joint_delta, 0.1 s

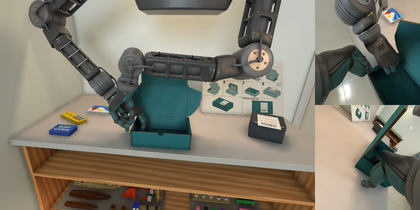R joints -11 63 -64 115 -121 24 116, 93 -168 24, 0 4 -100, -12 99 4, 42, tips 15 19 124, 21 76 125, 4 76 125, -13 77 121. L joints 19 -1 -79 90 30 -81 -8, 174 -157 99, -16 36 -92, 3 93 36, 0, tips 15 -42 124, 21 -50 125, 4 -47 123, -13 -51 122. Torso joints 546. Base. Camera 738 14 387, -92 -12 -36, -14 99 2

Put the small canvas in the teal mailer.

R499500501502497501503499t500500500i500500500m500499501r500500500 L501500501502501497500501t501488495i499508496m499500500r500500500 B500500500
